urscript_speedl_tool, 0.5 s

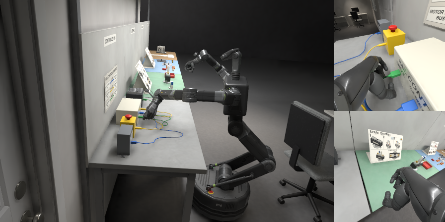R 231 467 2271, -25 95 -17, -69 -5 72, 15, tips 17 26 107, 17 68 108, 7 43 74, -10 40 66, -21 39 59. L -123 692 1610, -52 85 -5, -2 4 100, 24, tips 16 -20 107, 16 -75 107, 6 -43 73, -10 -41 62, -21 -39 58. Base. Camera 1590, 3 36 93, 100 -7 0

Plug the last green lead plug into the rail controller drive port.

speedl(in_tool([0.000, 0.000, 0.000, 0.00, 0.00, 0.00]), a=5) # right
rq_move(216) # right
set_thumb([0.000, 0.000, 0.000]) # right
set_index([0.000, 0.000, 0.000]) # right
set_middle([0.000, 0.000, 0.000]) # right
set_ring([0.000, 0.000, 0.000]) # right
set_little([0.000, 0.000, 0.000]) # right
speedl(in_tool([0.001, -0.001, -0.026, 0.00, 0.00, 0.00]), a=5) # left
rq_move(188) # left
set_thumb([0.000, -0.001, -0.002]) # left
set_index([0.000, 0.002, 0.000]) # left
set_middle([0.000, 0.000, 0.000]) # left
set_ring([0.000, 0.000, 0.007]) # left
set_little([0.000, 0.000, 0.000]) # left
set_base([0.000, 0.000, 0.000])
